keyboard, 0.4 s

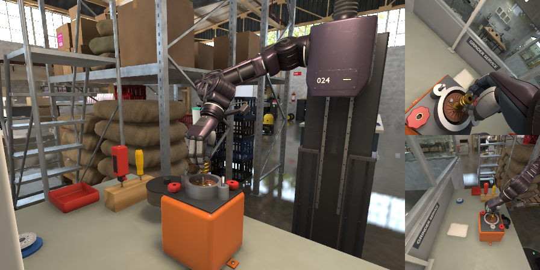R 2 167 526, 0 100 1, -62 0 -79, 12, tips 12 26 104, 21 53 106, 6 49 105, -9 35 47, -18 35 43. Base. Camera 409, 0 18 98, 100 0 0

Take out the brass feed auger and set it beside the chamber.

> d1 s12 x12 thumb 1 6 -2 index -1 -5 -2 middle -1 -4 -2
